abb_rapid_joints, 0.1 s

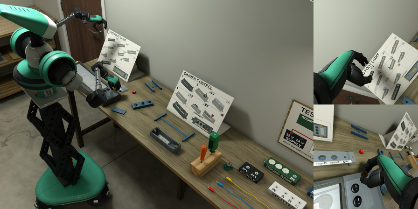R joints 32 17 -59 97 -2 -102 93, 446 -64 949, 0 0 -100, 76 -65 0, 18, tips 16 30 124, 24 63 125, 6 63 125, -11 43 56, -22 42 51. L joints 52 54 -32 98 55 -62 6, 603 284 1249, 35 2 -94, -88 34 -32, 40, tips 15 -19 124, 23 -74 125, 6 -74 126, -10 -40 66, -22 -39 60. Torso joints 429. Base. Camera -537 -1594 2232, 53 58 -62, 74 -67 2
T_ROB_R: MoveAbsJ [31.7,17.0,-59.1,96.9,-1.8,-102.5,92.6], vmax, fine, tool0;
T_ROB_R: g_MoveTo 17.6;
T_ROB_R: Set_thumb [15.8,30.2,124.5];
T_ROB_R: Set_index [24.1,62.6,125.0];
T_ROB_R: Set_middle [6.2,63.0,125.2];
T_ROB_R: Set_ring [-10.5,42.6,55.9];
T_ROB_R: Set_little [-22.2,41.7,50.7];
T_ROB_L: MoveAbsJ [52.3,53.6,-32.2,98.4,55.2,-62.3,6.3], vmax, fine, tool0;
T_ROB_L: g_MoveTo 40.1;
T_ROB_L: Set_thumb [15.2,-19.3,124.3];
T_ROB_L: Set_index [23.5,-74.4,125.5];
T_ROB_L: Set_middle [6.2,-74.3,125.7];
T_ROB_L: Set_ring [-9.6,-40.2,65.9];
T_ROB_L: Set_little [-21.6,-39.2,59.6];
Set_torso [429.1];
Set_base [0.0,0.0,0.0];

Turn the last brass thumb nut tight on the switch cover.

T_ROB_R: MoveAbsJ [31.7,17.3,-59.1,97.0,-1.6,-102.3,92.4], vmax, fine, tool0;
T_ROB_R: g_MoveTo 19.3;
T_ROB_R: Set_thumb [15.9,29.6,124.5];
T_ROB_R: Set_index [24.2,63.4,125.2];
T_ROB_R: Set_middle [6.4,64.0,125.2];
T_ROB_R: Set_ring [-10.8,42.8,55.7];
T_ROB_R: Set_little [-21.8,41.6,50.6];
T_ROB_L: g_MoveTo 40.0;
T_ROB_L: Set_thumb [15.3,-19.4,124.3];
T_ROB_L: Set_index [23.6,-74.5,125.7];
T_ROB_L: Set_middle [6.2,-74.4,125.7];
T_ROB_L: Set_ring [-9.6,-40.4,65.9];
T_ROB_L: Set_little [-20.7,-39.5,59.5];
Set_base [0.0,-0.1,0.0];
